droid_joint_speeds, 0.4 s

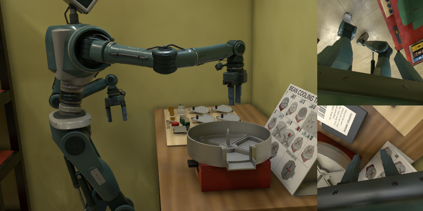R joints 77 53 -71 61 -101 94 -112, 549 -449 211, -1 0 -100, 88 48 -1, 42. L joints -22 14 -12 135 22 -105 50, 227 156 37, 0 -24 -97, 44 -87 22, 110. Torso joints 485. Base. Camera -245 -1614 549, 36 90 -24, 92 -38 -5

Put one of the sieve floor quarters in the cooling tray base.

[0.00, 0.01, 0.00, 0.01, 0.00, 0.00, 0.00, 0.62, 0.00, 0.00, 0.00, 0.00, 0.00, 0.00, 0.00, 0.00, 0.000, 0.100, 0.072, 0.616]
